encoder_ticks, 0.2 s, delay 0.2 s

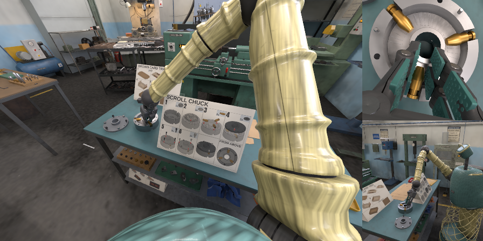R joints 138 16 32 115 -94 -27 -102, 761 -37 68, 48 15 -87, 27 -96 -2, 19. Torso joints 556. Base. Head -20 40. Camera 130 -30 554, 72 -27 -64, -35 -94 0
3615,2231,2412,3355,982,1743,884,19,556,0,0,2048,1816,2504

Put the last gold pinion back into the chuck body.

3615,2230,2411,3355,979,1744,887,11,556,0,0,2048,1817,2504
